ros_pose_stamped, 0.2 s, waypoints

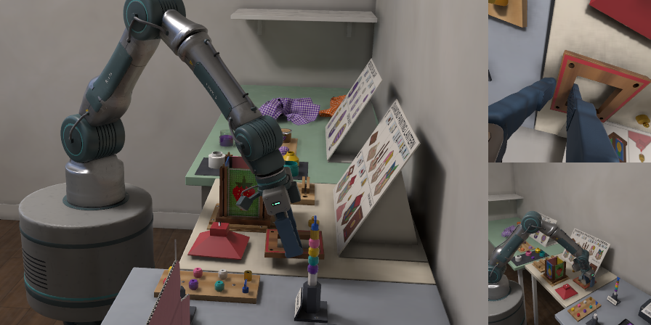R 111 -618 34, 21 -24 -95, 75 66 -1, 25. Base. Camera -904 -1453 637, 68 66 -30, 70 -71 1
pose: {position: {x: 0.1108, y: -0.6176, z: 0.0342}, orientation: {x: 0.408, y: 0.899, z: -0.070, w: 0.147}}
gripper: {position: 0.0247}
base: {forward: 0.0000, left: 0.0000, turn_left: 0.000}

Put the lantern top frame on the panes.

pose: {position: {x: 0.1151, y: -0.6031, z: 0.0780}, orientation: {x: 0.407, y: 0.899, z: -0.069, w: 0.147}}
gripper: {position: 0.0000}
base: {forward: -0.0002, left: 0.0002, turn_left: 0.000}
